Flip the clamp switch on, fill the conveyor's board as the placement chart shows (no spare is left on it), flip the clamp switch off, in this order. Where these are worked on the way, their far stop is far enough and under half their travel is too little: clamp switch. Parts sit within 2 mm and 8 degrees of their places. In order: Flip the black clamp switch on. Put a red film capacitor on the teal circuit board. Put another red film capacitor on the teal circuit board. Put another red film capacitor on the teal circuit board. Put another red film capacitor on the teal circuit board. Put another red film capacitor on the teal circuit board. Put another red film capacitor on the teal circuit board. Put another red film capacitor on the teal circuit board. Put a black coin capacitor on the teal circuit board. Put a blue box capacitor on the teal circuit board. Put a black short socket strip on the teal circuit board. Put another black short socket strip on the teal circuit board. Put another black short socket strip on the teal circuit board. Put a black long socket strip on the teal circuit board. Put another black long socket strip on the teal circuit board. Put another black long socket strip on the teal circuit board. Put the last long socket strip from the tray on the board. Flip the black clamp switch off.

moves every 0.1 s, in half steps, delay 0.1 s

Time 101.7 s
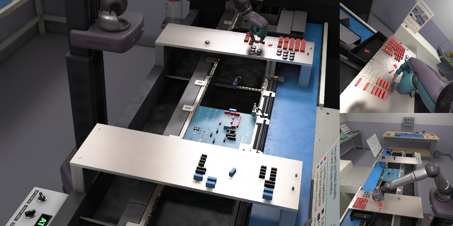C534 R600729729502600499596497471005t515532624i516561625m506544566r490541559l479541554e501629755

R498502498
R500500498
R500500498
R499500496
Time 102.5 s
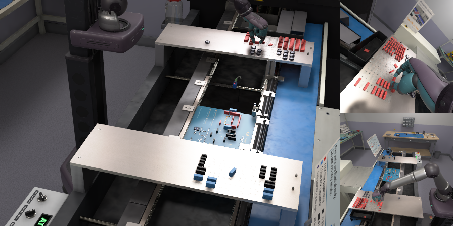C534 R600730729502600499596497471005t515532624i516561625m506544566r490541559l479541554e501629755

hold
R494500499
hold
hold
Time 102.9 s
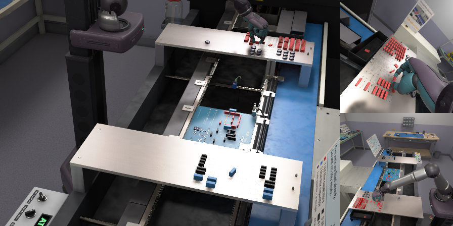C534 R600730729502600499596497471005t515532624i516561625m506544566r490541559l479541554e501629755

R497500496
hold
R499500496
R500500498
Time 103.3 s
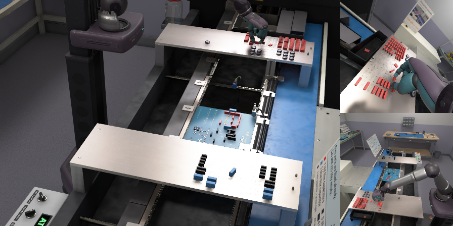C534 R600730729502600499596497471005t515533624i516561625m506544566r490541559l479541554e501629755

R498502500
hold
hold
hold
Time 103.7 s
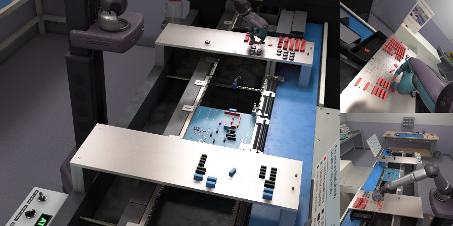C534 R600730729502600499596497471005t515533624i516561625m506544566r490541559l479541554e501629755

hold
R498502498
hold
hold
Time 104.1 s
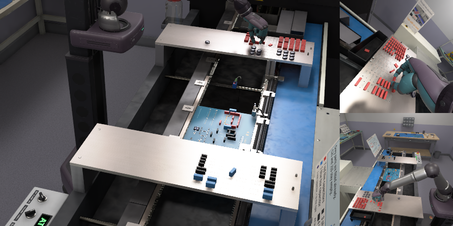C534 R600730729502600499596497471005t515533624i516561625m506544566r490541559l479541554e501629755

R496496499
R496488499
R496486499
R498486498
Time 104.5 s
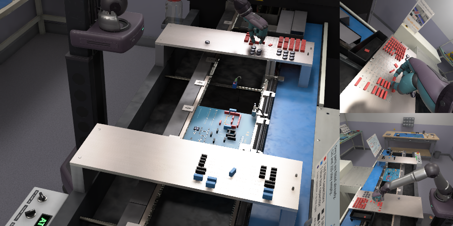C534 R600730729502600499596498471005t515532624i516561625m506544566r490541559l479541554e501629755

hold
hold
hold
R498500498500500498500
R496504501499500496500
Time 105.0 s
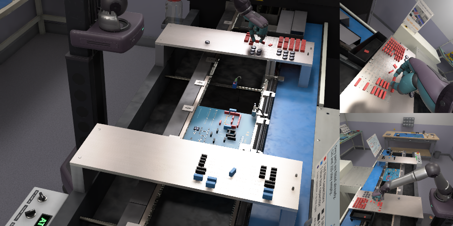C534 R600728729502600499596497471005t515532624i516561625m506544566r490541559l479541554e500628755

R496506501
hold
R498504498
hold
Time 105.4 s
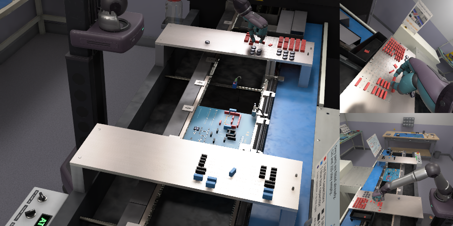C534 R600729729504600498596496471005t515532624i516561625m506544566r490541559l479541554e500628755

R497502496
R497502496
R499500496
hold
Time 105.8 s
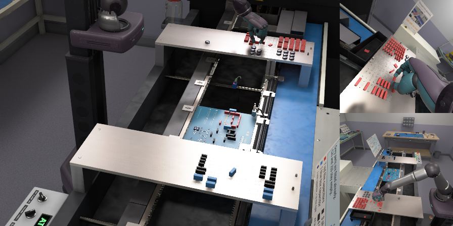C534 R600730729504600498596496471005t515532624i516561625m506544566r490541559l479541554e501629755

R500498498
R498498500
R496498501
hold
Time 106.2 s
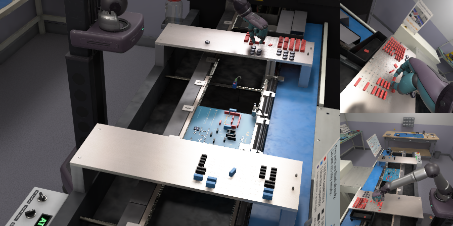C534 R600730729504600498596496471005t515532624i516561625m506544566r490541559l479541554e501629755

R494498499
hold
R495500497
R497500496
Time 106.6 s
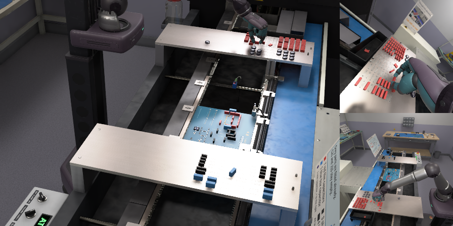C534 R600730729504600498596496471005t515532624i516561625m506544566r490541559l479541554e501629755

hold
R500498498
hold
R498500500
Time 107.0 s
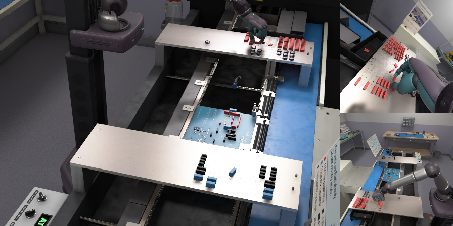C534 R600730729504600498596496471005t515532624i516561625m506544566r490541559l479541554e501629755

hold
hold
R498500498
hold
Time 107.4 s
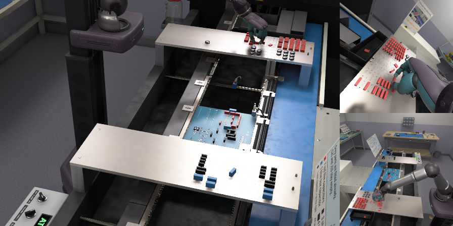C534 R600730729504600498596496471005t515532624i516561625m506544566r490541559l479541554e501629755

hold
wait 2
Rt500503499i500497499
Rt499500500i500499500
Rt500498500i500502500
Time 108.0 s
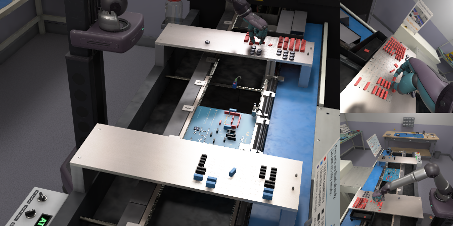C534 R600731729504600498596496471005t515532624i516561625m506544566r490541559l479541554e501629755

Rt500496500i500504500
hold
Rm500500501r500500501l500500501
Rm500499503r500499503l500499502
